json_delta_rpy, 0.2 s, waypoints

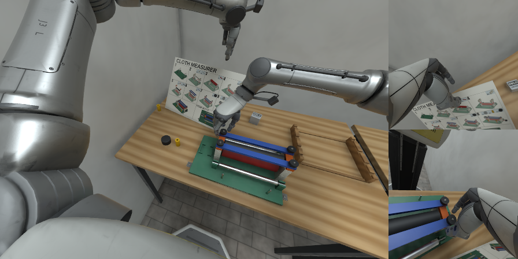R 513 45 140, 0 0 -100, -70 71 0, 24, tips 14 23 134, 16 79 135, 7 47 80, -11 44 71. L 765 107 341, 0 0 -100, -100 -1 0, 24, tips 14 -23 134, 16 -79 136, 7 -47 80, -11 -43 71. Base. Camera 132 28 543, 63 24 -73, 35 -94 0

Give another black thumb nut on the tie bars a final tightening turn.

{"right": {"position": {"x": 0.7, "y": 0.0, "z": 0.3}, "rotation": {"roll": 0.0, "pitch": 0.0, "yaw": 0.2}, "thumb": {"thumb_x": -0.1, "thumb_y": 0.0, "thumb_z": 0.0}, "index": {"index_x": -0.1, "index_y": -0.5, "index_z": 0.0}, "middle": {"middle_x": 0.4, "middle_y": 0.2, "middle_z": 0.3}, "ring": {"ring_x": 0.0, "ring_y": 0.1, "ring_z": -0.3}}, "left": {"position": {"x": 0.0, "y": 0.3, "z": -0.1}, "thumb": {"thumb_x": -0.2, "thumb_y": 0.1, "thumb_z": 0.1}, "index": {"index_x": -0.1, "index_y": -0.2, "index_z": -0.7}, "middle": {"middle_x": 0.0, "middle_y": -0.3, "middle_z": -0.2}, "ring": {"ring_x": 0.0, "ring_y": 0.4, "ring_z": -0.2}}}
